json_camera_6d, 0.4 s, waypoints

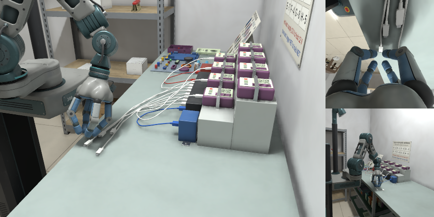R -227 64 854, -23 97 7, 43 16 -89, 25, tips 0 -22 157, 22 0 157, 0 22 157, -23 0 157. Base. Camera 1276, -1 -90 -44
{"arm": {"position": [-0.227, 0.064, 0.854], "rotation": [0.874, 0.171, 0.455, 0.430, 0.164, -0.888], "gripper": 0.025, "thumb": [0.000, -0.022, 0.157], "index": [0.022, 0.000, 0.157], "middle": [0.000, 0.022, 0.157], "ring": [-0.023, 0.000, 0.157]}, "base": [0.000, 0.000, 0.000]}

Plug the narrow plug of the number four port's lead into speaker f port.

{"arm": {"position": [-0.228, 0.084, 0.861], "rotation": [0.874, 0.192, 0.446, 0.414, 0.185, -0.891], "gripper": 0.025, "thumb": [0.000, -0.023, 0.157], "index": [0.023, 0.000, 0.157], "middle": [0.000, 0.022, 0.157], "ring": [-0.022, 0.000, 0.157]}, "base": [0.000, 0.000, 0.000]}
